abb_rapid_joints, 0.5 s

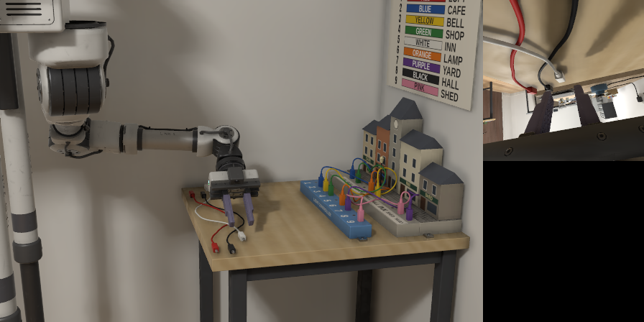R joints -102 65 101 105 -117 -82 -92, 570 136 40, 1 -80 -59, 100 1 0, 32. Torso joints 684. Base. Camera 318 -1146 517, 19 95 -25, 98 -19 0
MoveAbsJ [-101.8,65.5,100.8,105.3,-117.1,-82.1,-91.7], vmax, fine, tool0;
g_MoveTo 31.7;
Set_torso [683.9];
Set_base [0.0,0.0,0.0];

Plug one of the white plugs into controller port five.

MoveAbsJ [-102.4,63.8,102.9,104.3,-114.6,-80.4,-91.1], vmax, fine, tool0;
g_MoveTo 18.7;
